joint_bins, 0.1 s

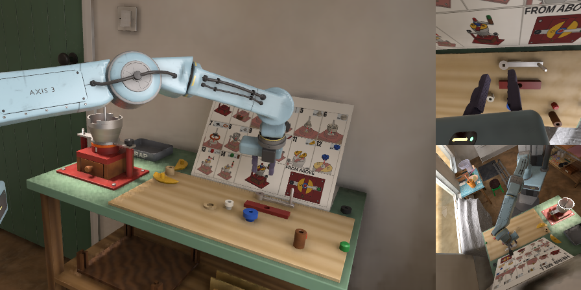R joints -13 74 -20 33 17 76 97, 809 160 96, 18 29 -94, 84 -54 0, 32. Torso joints 480. Base. Camera 409 -626 429, 29 91 -30, 96 -28 7

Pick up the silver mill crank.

128 129 129 131 130 123 128 114 128 128 128 128
